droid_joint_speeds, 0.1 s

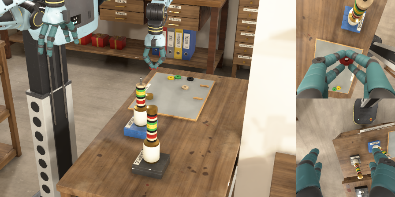R joints 171 81 -138 114 -67 115 123, 343 -379 452, 0 0 -100, 0 100 0, 112, tips 19 -66 131, 19 66 131, -19 66 131, -19 -66 131. L joints 94 32 -95 104 92 -80 97, 450 59 247, 4 -9 -100, -91 -42 0, 0, tips 20 7 128, 19 -6 129, -19 -10 129, -19 14 130. Torso joints 867. Base. Camera 1265 -1345 953, -45 76 -47, 85 52 1

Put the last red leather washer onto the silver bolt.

[0.00, 0.00, 0.00, 0.01, 0.00, 0.00, 0.00, 0.00, 0.000, 0.000, 0.000, 0.000, 0.000, 0.000, 0.000, 0.000, 0.000, 0.000, 0.000, 0.000, 0.18, -0.63, 0.11, -0.48, 0.20, -0.07, 0.19, 1.00, 0.000, 0.000, 0.000, 0.000, 0.000, 0.000, 0.000, 0.000, 0.000, 0.000, 0.000, 0.000, 0.001, 0.000, 0.000, 0.00]
